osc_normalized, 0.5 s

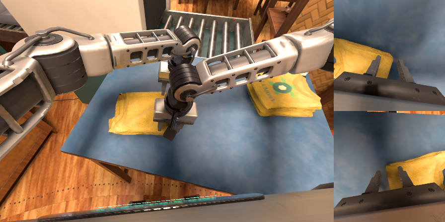R 327 -32 41, 1 15 -99, 11 98 15, 46. L 470 -53 42, 2 16 -99, -10 -98 -16, 46. Base. Head -5 57. Camera 110 -6 479, 54 -5 -84, -9 -100 0

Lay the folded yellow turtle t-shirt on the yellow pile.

[-0.001, -0.001, -0.071, 0.000, 0.000, 0.000, 0.16, -0.001, 0.000, -0.076, 0.000, 0.000, 0.000, 0.16, 0.000, 0.000, 0.000, 0.000, 0.000]
